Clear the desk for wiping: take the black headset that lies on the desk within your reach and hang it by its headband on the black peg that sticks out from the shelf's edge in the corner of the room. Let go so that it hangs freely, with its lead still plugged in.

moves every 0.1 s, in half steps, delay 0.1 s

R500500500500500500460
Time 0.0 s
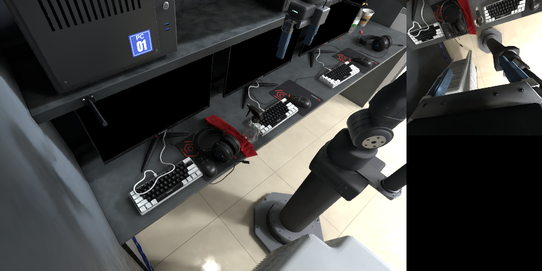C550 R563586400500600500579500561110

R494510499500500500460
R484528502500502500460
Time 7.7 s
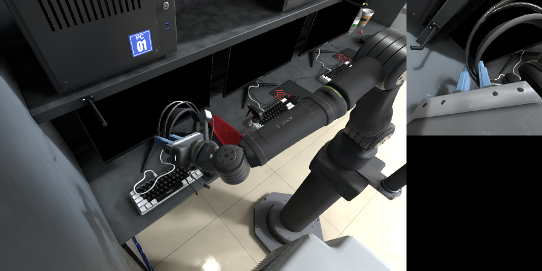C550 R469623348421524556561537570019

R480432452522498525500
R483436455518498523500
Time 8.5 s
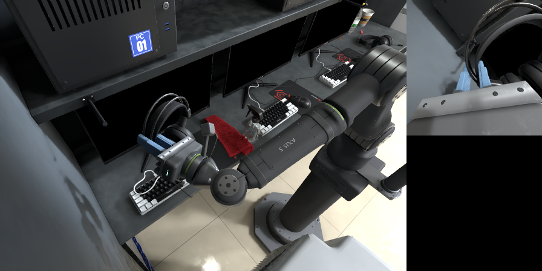C550 R465607337417498556551537578019

hold
hold
R483498490
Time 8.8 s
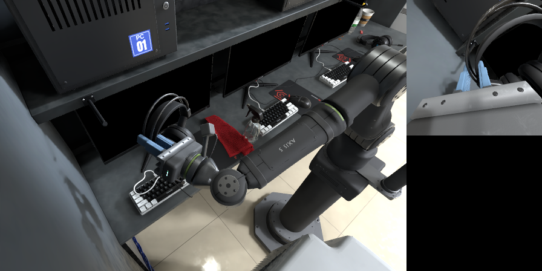C550 R465607337417498556551537578019

R461498479
R441498465
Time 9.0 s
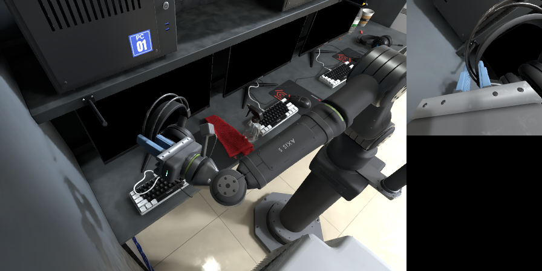C550 R462606335417498556551537578019

R429496458
R419496451
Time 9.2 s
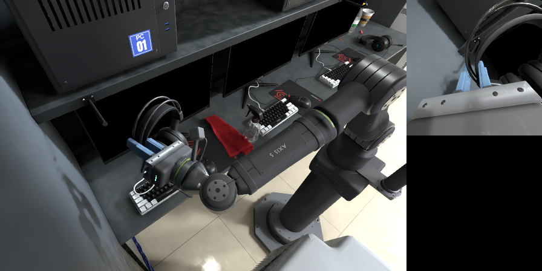C550 R456606331417498556551537578019

R418496457
R421496487
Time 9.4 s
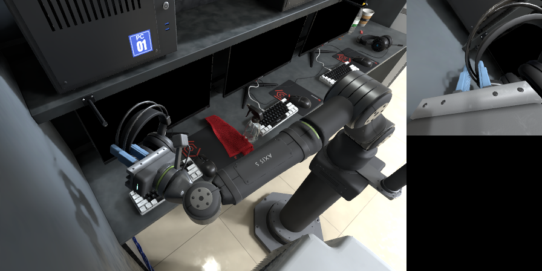C550 R447606326417498556552537577019

R423498521
R427496546
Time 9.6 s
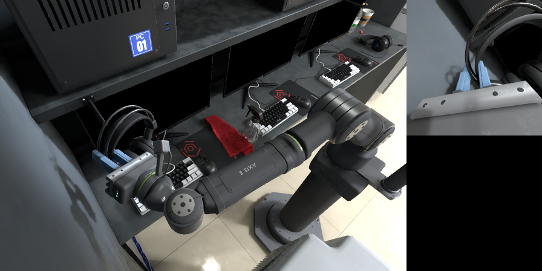C550 R439606326417498556552537577019

R434500556
R447510555
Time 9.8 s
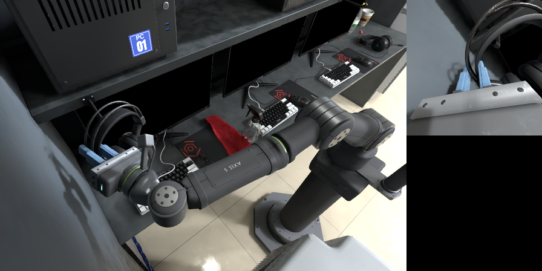C550 R431606331417498556551537578019

R462522542
R475526526
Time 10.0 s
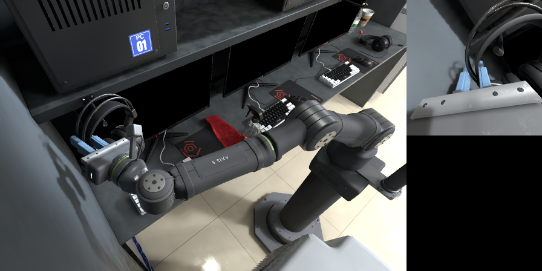C550 R426607336417498556551537578019

R486524516
R496514505
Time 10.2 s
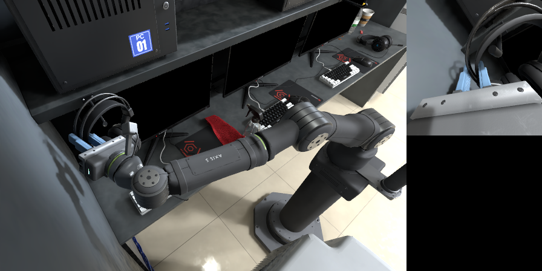C550 R424610339417498556551537578019

R499506502
hold
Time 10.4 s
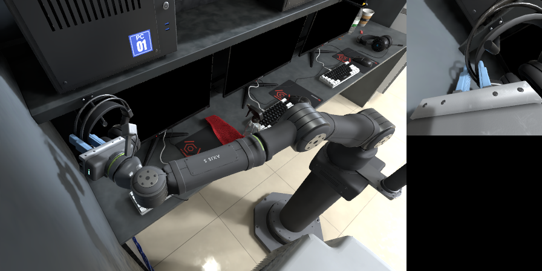C550 R423611339417498556551536578019

hold
R500498500500500500500
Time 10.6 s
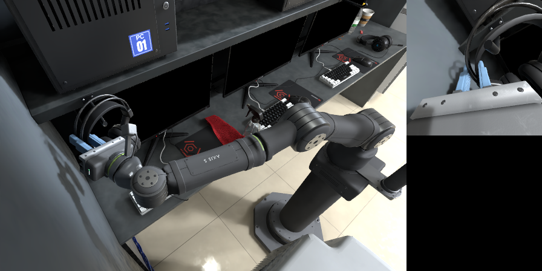C550 R423611339417498556551536578019

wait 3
R500500500500500500527
hold
hold
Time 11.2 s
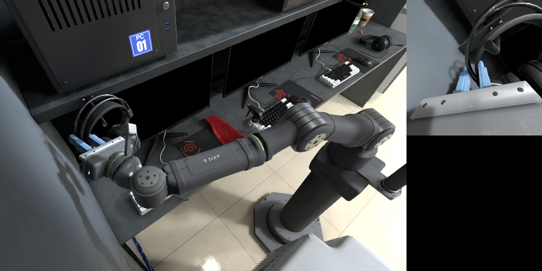C550 R423611339417498556551536578019

hold
hold
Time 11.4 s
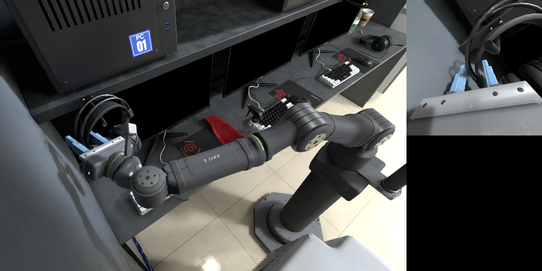C550 R423611339417498556551536578046

hold
R506502496
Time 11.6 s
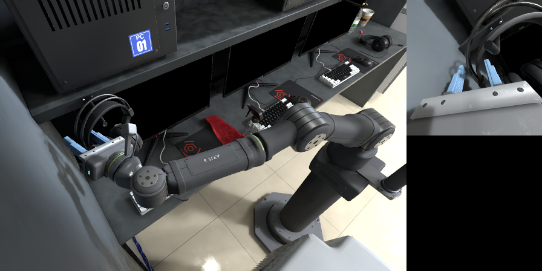C550 R423611339417498556551536578046

R519504487
R535502476499500502500
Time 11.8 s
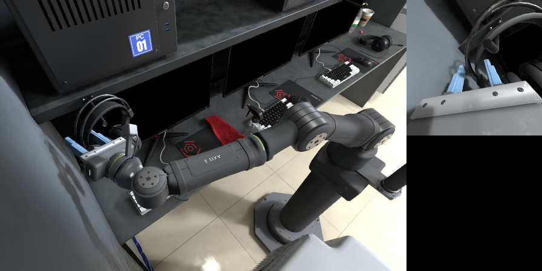C550 R425612338417498556551536578046

R553502464
R565502461500500500500
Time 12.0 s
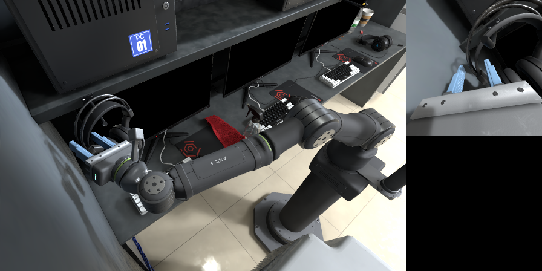C550 R430612335417497556551537578046

R576500466
R579502476
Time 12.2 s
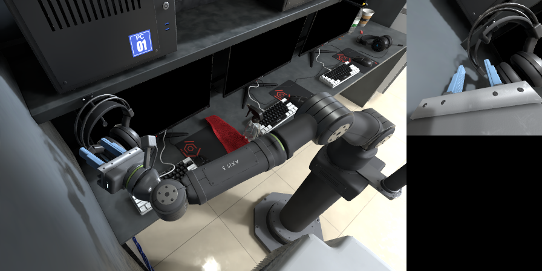C550 R438612331417497555551536578046

R581502481
R571502488
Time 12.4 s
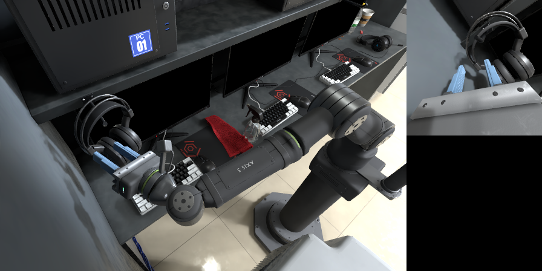C550 R447612329417497555551536578046

R559500491
R540502494
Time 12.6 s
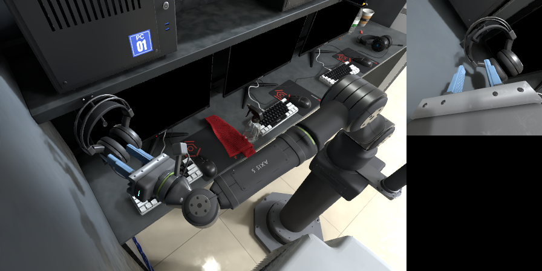C550 R454612328417497555551536578046

R521502498
hold
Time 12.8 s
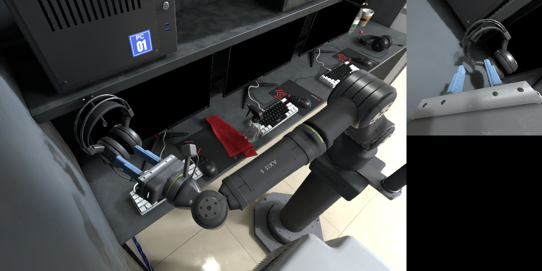C550 R456613327417497555551536578046

hold
hold
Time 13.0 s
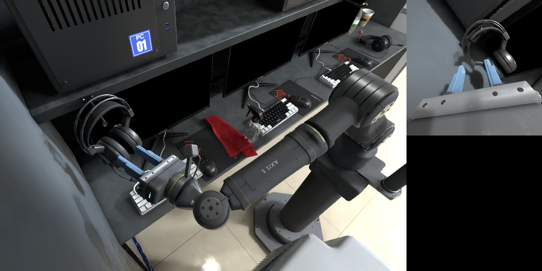C550 R456613327417497555551536578046

hold
hold
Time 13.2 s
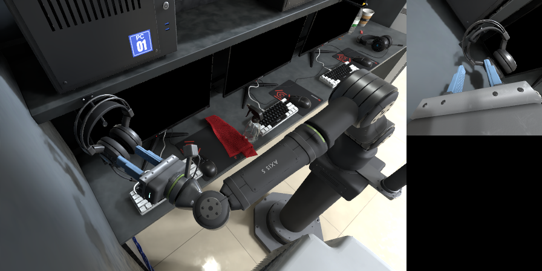C550 R456613327417497556551536578046

hold
hold
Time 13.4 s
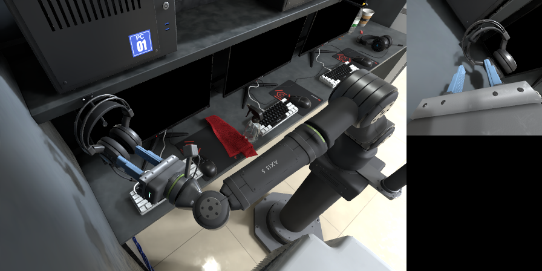C550 R456613327417497556551536578046

hold
hold
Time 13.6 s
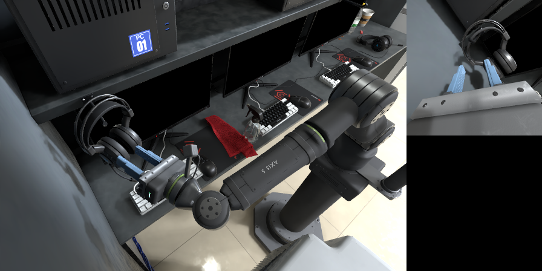C550 R456613327417497556551536578046

done
